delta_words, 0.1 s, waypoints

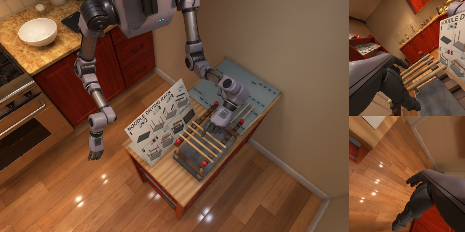R -444 1158 479, -60 79 13, 36 41 -84, 96, tips 15 -12 123, 26 105 124, 5 106 125, -16 106 122, -40 102 103. L 178 953 482, -20 94 -26, 62 33 71, 63, tips 15 6 124, 25 -100 125, 5 -43 74, -11 -40 66, -27 -38 60. Base. Camera 1204, 0 86 51, 100 0 0

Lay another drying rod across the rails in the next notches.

R right 0 L right 78 up 20 away 42 tipaway 4 ccw 19 close 30t500478485i499521486m500500501r500500500l500500500 B499500500
